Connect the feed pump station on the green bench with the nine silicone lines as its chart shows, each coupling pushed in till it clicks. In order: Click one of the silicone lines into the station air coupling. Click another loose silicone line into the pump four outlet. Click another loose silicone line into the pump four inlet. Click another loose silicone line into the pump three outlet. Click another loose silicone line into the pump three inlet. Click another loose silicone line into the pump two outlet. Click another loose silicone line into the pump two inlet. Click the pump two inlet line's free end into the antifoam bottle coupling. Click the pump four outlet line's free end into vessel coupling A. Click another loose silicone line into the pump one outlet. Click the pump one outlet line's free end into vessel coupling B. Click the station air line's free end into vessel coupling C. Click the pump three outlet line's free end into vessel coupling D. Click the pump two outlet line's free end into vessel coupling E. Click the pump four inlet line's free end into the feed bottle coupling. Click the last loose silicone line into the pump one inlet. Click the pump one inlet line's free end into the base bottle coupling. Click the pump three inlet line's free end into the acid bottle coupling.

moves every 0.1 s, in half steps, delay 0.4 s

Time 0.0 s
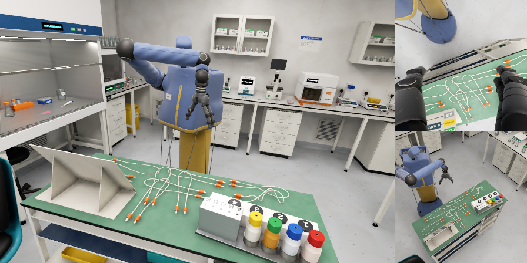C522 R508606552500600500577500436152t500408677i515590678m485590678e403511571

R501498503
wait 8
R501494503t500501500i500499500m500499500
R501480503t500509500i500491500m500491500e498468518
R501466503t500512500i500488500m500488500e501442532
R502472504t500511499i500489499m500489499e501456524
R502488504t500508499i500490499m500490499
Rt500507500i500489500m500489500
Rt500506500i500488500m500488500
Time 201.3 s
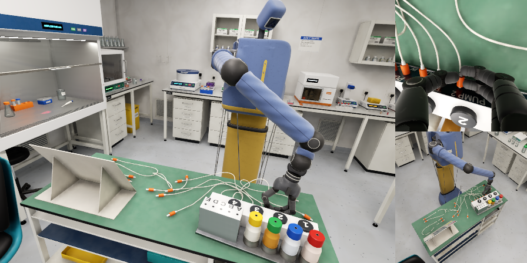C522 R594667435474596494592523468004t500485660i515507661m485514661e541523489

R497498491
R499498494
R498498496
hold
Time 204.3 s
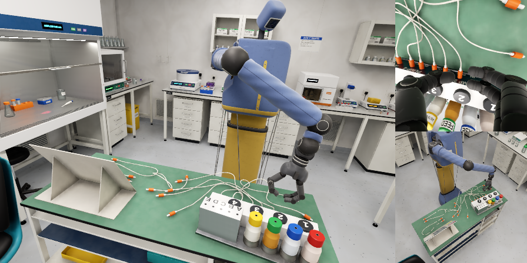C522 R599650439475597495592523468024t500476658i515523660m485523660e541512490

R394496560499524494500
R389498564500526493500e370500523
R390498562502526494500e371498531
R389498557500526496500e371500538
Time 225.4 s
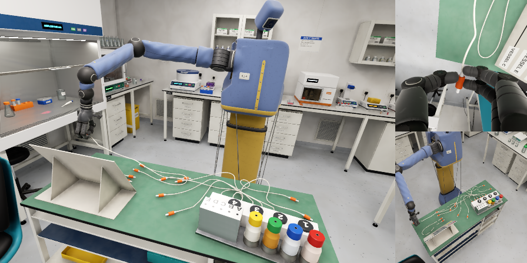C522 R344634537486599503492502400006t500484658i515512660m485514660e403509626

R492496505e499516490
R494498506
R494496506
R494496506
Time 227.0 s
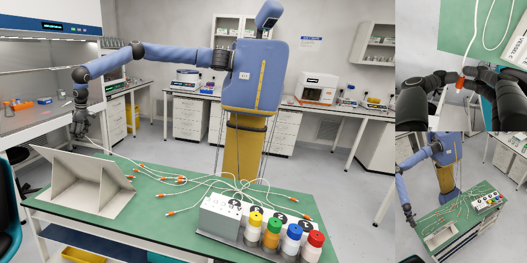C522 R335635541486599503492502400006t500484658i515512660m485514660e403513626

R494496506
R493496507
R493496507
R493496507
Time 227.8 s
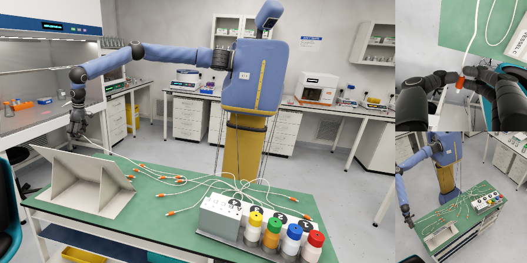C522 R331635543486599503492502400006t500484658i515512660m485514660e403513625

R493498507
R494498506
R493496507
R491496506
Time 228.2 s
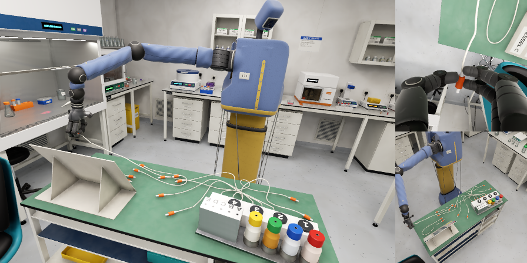C522 R329636544486599503492502400006t500484658i515512660m485514660e403514625

R493496507
R494496506
R494496506
R492496505
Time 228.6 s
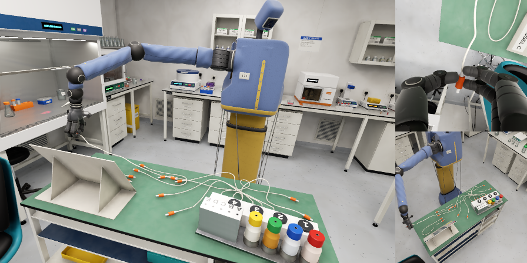C522 R326636545486599503492502400006t500484658i515512660m485514660e403514624

R491496506
R494496506
R494496506
R493496507
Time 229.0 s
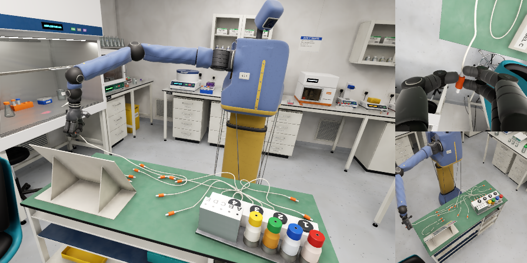C522 R324636546486599503492502400006t500484658i515512660m485514660e403514623

R493498507
R494498506
R494496506
R493496507
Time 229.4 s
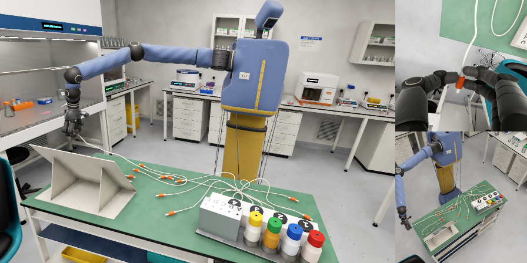C522 R322636547486599503492502400006t500484658i515512660m485514660e403514622

R493496507
R494496506
R494496506
R493496507e500516478
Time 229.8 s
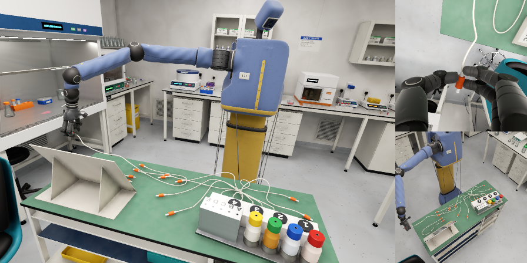C522 R319637548486599503492502400006t500484658i515512660m485514660e403515621

R493496507e504522476
R495498508
R494498506
R494496506
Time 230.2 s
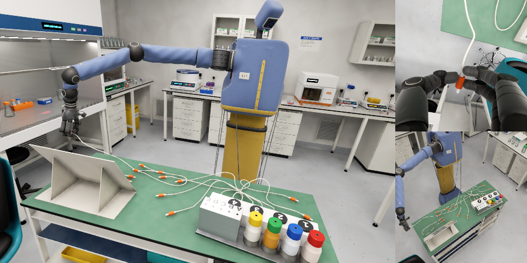C522 R317637549486599503492502400006t500484658i515512660m485514660e403515620

R494496506
R493496507
R493496507
R494496506
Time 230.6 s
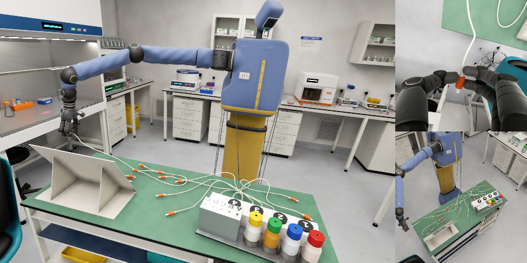C522 R314637550486599503492502400006t500484658i515512660m485514660e403517619

R494496506
R493496507
R493498507
R494498506
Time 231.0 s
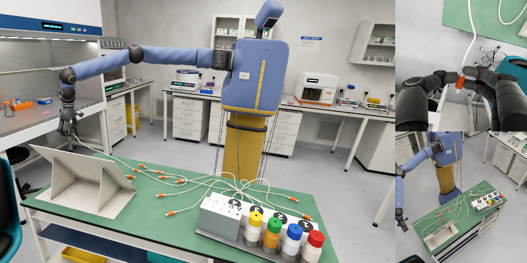C522 R312637551486599503492502400006t500484658i515512660m485514660e403518618

R494496506
R496496507
R495496508
R493496507
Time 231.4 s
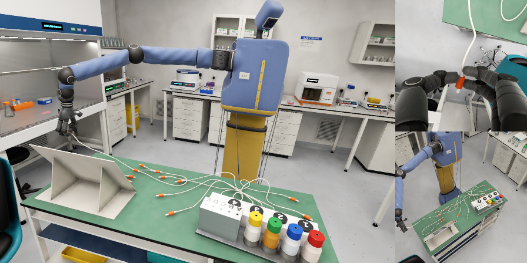C522 R310637552486599503492502400006t500484658i515512660m485514660e403518616

R493496507
R494496506
R495496508
R496498507
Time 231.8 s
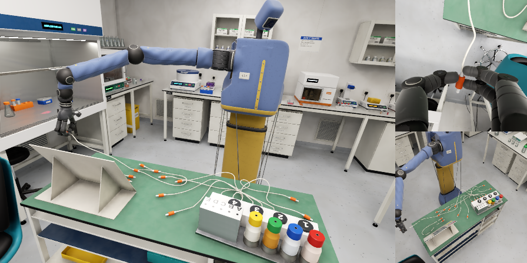C522 R308638552486599503492502400006t500484658i515512660m485514660e403519615

R496498507
R494496506
R494496506
R493496507
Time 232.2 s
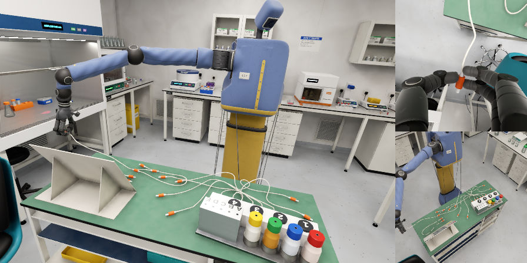C522 R305638553486599503492502400006t500484658i515512660m485514660e403519613

R495496508
R495496508
R495498508
hold
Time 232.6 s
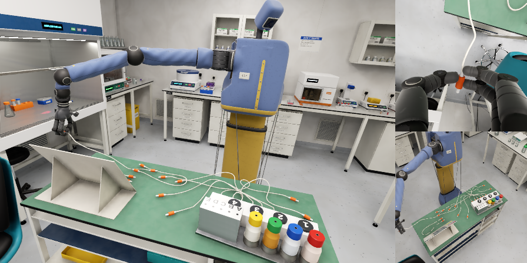C522 R303638554486599503492502400006t500484658i515512660m485514660e404520611

hold
hold
hold
hold
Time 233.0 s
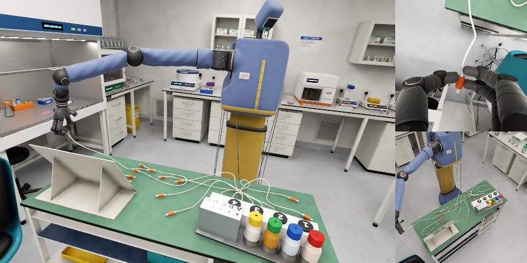C522 R300639556486599503492502400006t500484658i515512660m485514660e404522608

hold
R508494503
hold
R507494504
hold
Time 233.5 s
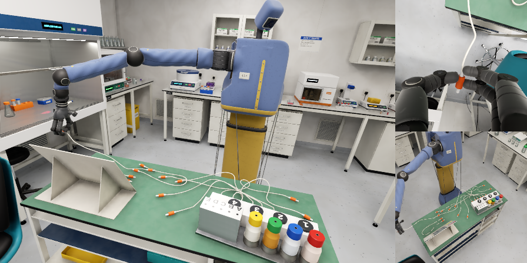C522 R300639556486599503492502400006t500484658i515512660m485514660e404522608

hold
hold
hold
hold
hold
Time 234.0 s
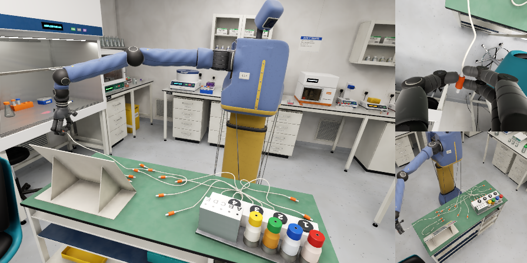C522 R300638556486599503492502400006t500484658i515512660m485514660e404521609

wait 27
R517482499
R528464494498496499500
R546440487495486497500
R562420481492476495500
R572406477488470492500t500512493i500490494m500489495
R574404474488468492500t500514492i500488494m500488494
R576404471490466493500t500515491i500487493m500486493
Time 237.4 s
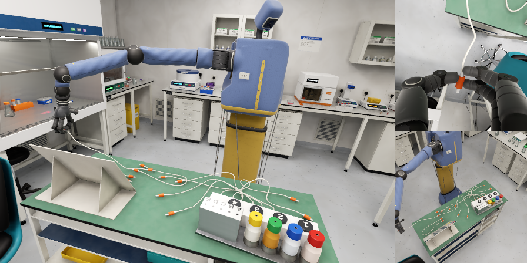C522 R304634554486599502494501400006t500484658i515512660m485514660e403519613

R577406469490464493500t500516490i500487492
R577406469490464493500i500487492
R576412471492466495500
R563428476493474496500
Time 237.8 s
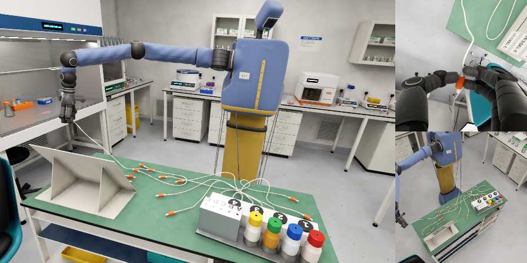C522 R319615548490599491517493402006t500484658i515512660m485514660e403512631

R550442482495480497500
R540454486497482498500e501482491
R539454485497482498500e501478491
R541450484497482498500t500515491e502476497
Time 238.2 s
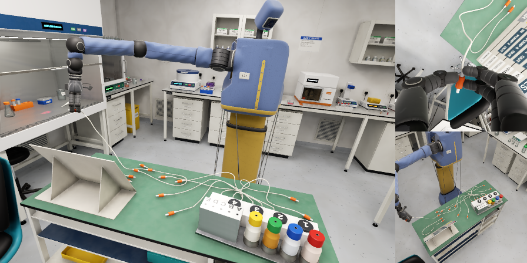C522 R334596541496598483541486410006t500484658i515511660m485514660e403510642

R546450484496482500500t500512493i500490494m500489494e503470499
R546452484496482500500e504468498
R547448483496480500500e504470498
R552444482496480500500e503468495
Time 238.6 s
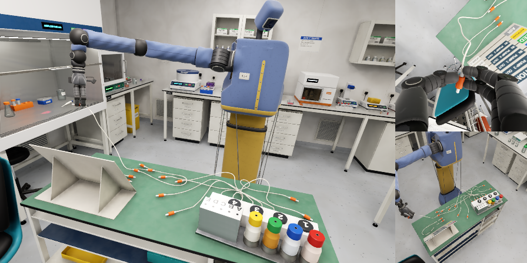C522 R342587537499598480552483416006t500484658i515511660m485514660e404508645

R559444479497478501500t500514492i500489494m500487494e505464496
R564438475496474502500t500512493i500490494m500489494e507460497
R574428470493470503500t500514492i500489494m500487494e508452495
R584422466493468503500t500515491i500487493m500486493e509450494
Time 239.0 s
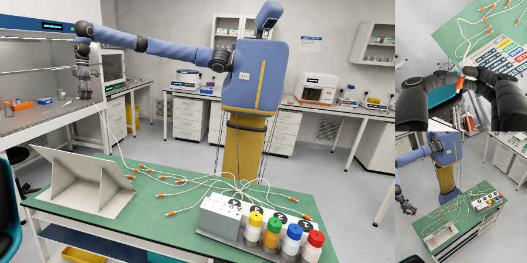C522 R352577533502597477563481425006t500484658i515511660m485514660e405503647

R592422464494466506500t500516490i500487492m500486492e508456491
R596426462496466507500e509458487
R594430461496466507500e508460484
R595430459496466507500e509456479
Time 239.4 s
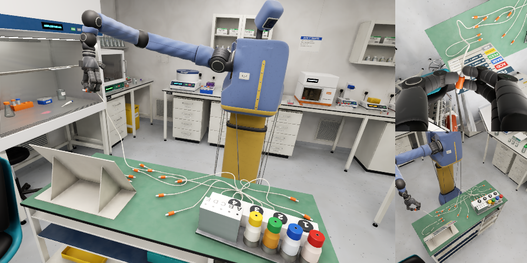C522 R363566527504596474575480437006t500484658i515511660m485514660e406495648

R597432460496468507500e509456475
R600436460496468507500
R603442459497468508500
R605446456498468511500
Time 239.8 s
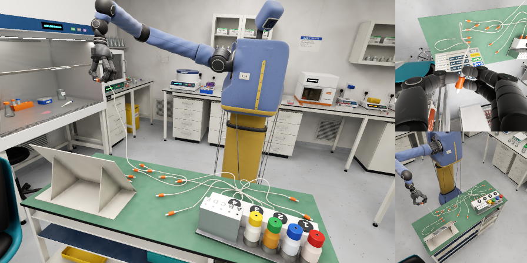C522 R383550519505596471590483459005t500484658i515511660m485513660e408485646

R609448454498468511500
R606446454498470511500e520448458
R593436460498472511500e525442461
R576428468498474511500e527442462
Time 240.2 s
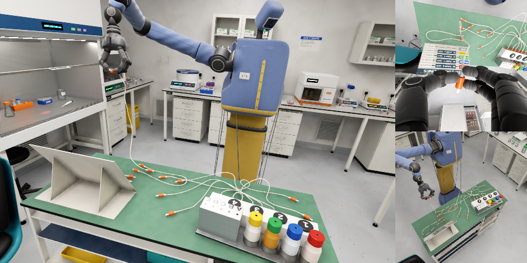C522 R406535508505595471598490484005t500484658i515511660m485513660e410475641

R557426475499478509500e525446469
R542432482500482507500t500514491i500488493m500487493e530444476
R530444486500488504500t500512494i500491495m500489495e527454484
R524454489
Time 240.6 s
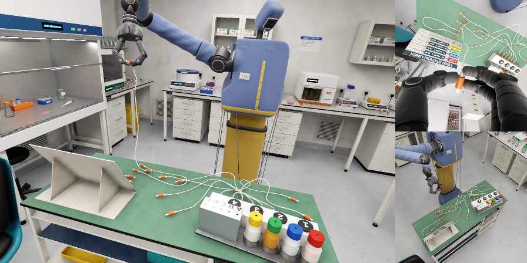C522 R426523499503596471600499506005t500484658i515511660m485513660e415462632

R518466495
R511480498t500512493
hold
hold
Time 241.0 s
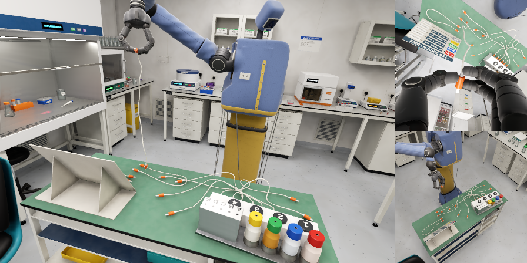C522 R434510495501596471598504517006t500484659i515511660m485514660e422449626

hold
R506496502
hold
hold
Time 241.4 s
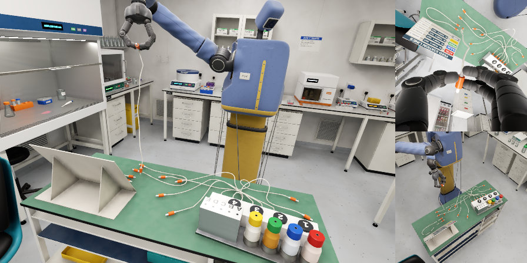C522 R435507494502596471598504517006t500484659i515511660m485514661e424447625

hold
hold
hold
hold
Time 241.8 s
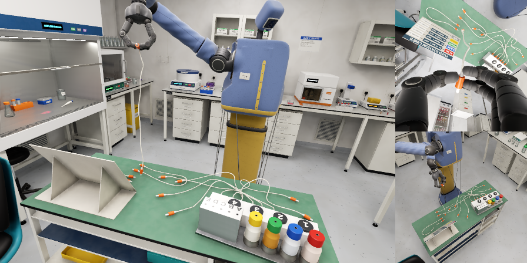C522 R435507494502596471598504517006t500484659i515511660m485514661e424447625

hold
hold
hold
hold
